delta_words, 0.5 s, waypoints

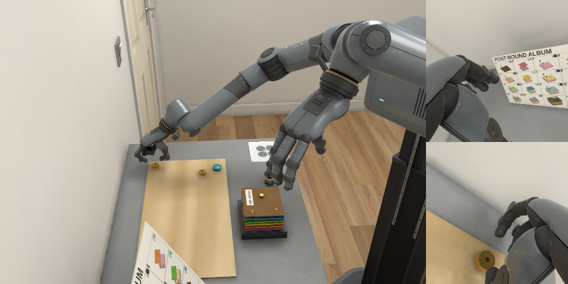R -238 976 1279, 1 100 -1, -100 1 5, 26, tips 17 17 108, 27 75 109, 6 43 75, -13 40 66. L 139 491 635, 0 100 0, 79 0 61, 96, tips 17 13 122, 29 -106 123, 6 -107 125, -18 -107 121. Base. Camera 1858, -2 58 82, 100 3 0

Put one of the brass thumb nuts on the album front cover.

R right 2 down 25 away 1 tipaway 0 close 7t500505500i499494500m500500500r500500500 L right 0 B500500500
